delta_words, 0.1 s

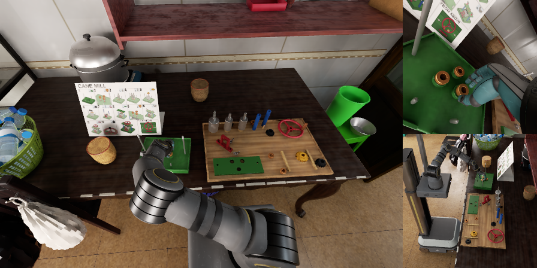R -156 737 461, 0 100 1, 17 -1 99, 30, tips 12 17 105, 17 60 106, 3 59 105. Base. Camera 1542, 0 79 61, 100 0 0

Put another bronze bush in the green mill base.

R up 6 open 3i500502500m500502500 B500500500
